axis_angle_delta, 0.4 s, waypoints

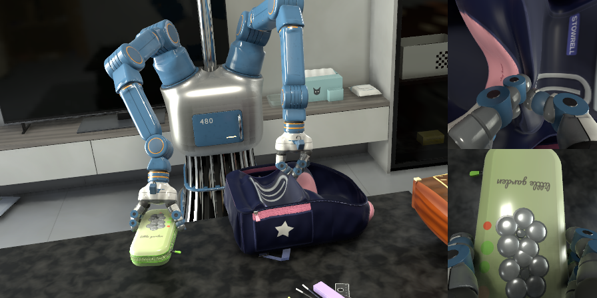R 683 -221 109, 56 -13 -82, -18 -98 4, 109, tips 0 -69 117, 15 59 118, -15 66 119. L 590 192 177, 23 -9 -97, 7 -99 11, 0, tips 0 12 110, 18 0 115, -15 -13 112. Camera 1959 -80 861, -92 5 -39, 9 99 -9

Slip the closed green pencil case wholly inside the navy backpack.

right position: -2.4 -11.4 2.3; rotation: -0.01 -0.02 1.00 14.8; gripper: 9.4; thumb: 0.0 1.6 0.5; index: 0.1 -2.3 0.1; middle: -0.1 -1.2 0.4
left position: 0.2 -4.4 9.5; rotation: 0.91 -0.42 0.02 9.1; gripper: 0.0; thumb: 0.0 -0.5 -0.3; index: -0.3 1.2 -0.9; middle: 0.0 0.1 0.0
